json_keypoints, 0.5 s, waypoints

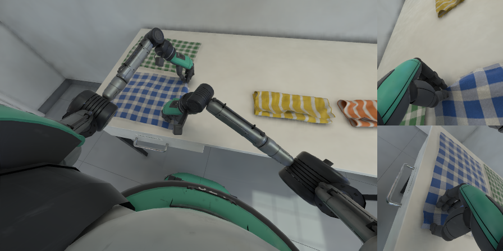R 353 173 795, 1 0 -100, 18 98 1, 35, tips 15 22 124, 21 71 125, 4 72 126, -12 72 122, -28 75 110. L 587 194 807, 0 -2 -100, -35 94 -2, 0, tips 17 -37 125, 21 -51 126, 3 -51 125, -13 -47 122, -28 -49 110. Base. Head 17 54. Camera 128 21 1256, 43 17 -89, 29 -96 -4
{"right": {"points": [351.6, 172.1, 915.2, 348.2, 145.6, 795.0, 358.0, 199.6, 795.4], "thumb": [14.8, 21.9, 124.5], "index": [20.8, 71.3, 125.2], "middle": [3.5, 72.2, 125.6], "ring": [-12.5, 72.3, 121.5], "little": [-27.9, 74.7, 109.6]}, "left": {"points": [587.3, 196.1, 927.0, 583.9, 203.4, 806.9, 591.0, 184.7, 807.2], "thumb": [16.8, -37.4, 124.9], "index": [21.0, -51.4, 125.9], "middle": [3.2, -50.7, 125.4], "ring": [-12.5, -46.8, 121.8], "little": [-27.6, -48.6, 109.6]}, "base": [0.0, 0.0, 0.000], "head": [0.300, 0.950]}

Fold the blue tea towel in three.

{"right": {"points": [351.7, 172.0, 911.8, 349.0, 149.8, 791.7, 357.2, 195.1, 791.9], "thumb": [15.2, 26.0, 124.4], "index": [20.7, 67.1, 125.1], "middle": [4.4, 67.4, 125.0], "ring": [-12.5, 67.1, 121.6], "little": [-27.9, 70.6, 109.6]}, "left": {"points": [587.9, 196.4, 926.4, 584.4, 203.7, 806.2, 591.5, 184.8, 806.6], "thumb": [20.1, -74.7, 105.4], "index": [18.9, -30.2, 115.6], "middle": [4.8, -40.2, 119.6], "ring": [-12.5, -46.8, 121.7], "little": [-27.6, -48.5, 109.5]}, "base": [0.0, -0.1, 0.000]}
